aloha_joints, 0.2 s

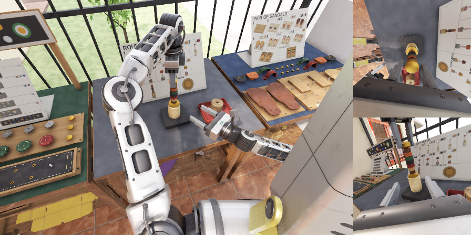R joints 50 23 -71 113 -11 -32 -116, 473 111 135, 64 76 0, 76 -64 0, 66. L joints 121 23 -114 52 -61 99 114, 559 214 238, 0 0 -100, 100 -3 0, 44. Torso joints 351. Base. Camera 16 188 666, 63 2 -77, 1 -100 -1
[2.109, 0.399, -1.989, 0.913, -1.069, 1.727, 1.994, 0.40, 0.878, 0.408, -1.247, 1.969, -0.190, -0.562, -2.028, 0.60, 0.351, 0.000, 0.000, 0.000]

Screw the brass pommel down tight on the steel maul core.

[2.132, 0.387, -2.045, 0.907, -1.023, 1.710, 2.424, 0.40, 0.879, 0.408, -1.247, 1.970, -0.188, -0.563, -2.028, 0.60, 0.351, 0.000, 0.000, 0.000]
